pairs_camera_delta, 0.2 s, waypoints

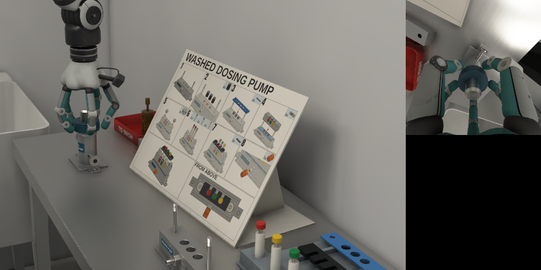R -265 -27 1540, -2 94 35, -100 0 -6, 64, tips 0 -40 147, 38 -12 147, 24 32 147, -23 32 147, -38 -12 147. Camera 621, 2 -94 -35

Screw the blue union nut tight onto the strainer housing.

position x=+0 y=+0 z=+0 rotation rx=+0.1 ry=+0.5 rz=+0.1 grip=-8 thumb thumb_x=+0 thumb_y=+5 thumb_z=+0 index index_x=-5 index_y=+1 index_z=+0 middle middle_x=-3 middle_y=-4 middle_z=+0 ring ring_x=+3 ring_y=-5 ring_z=+0 little little_x=+6 little_y=+2 little_z=+0
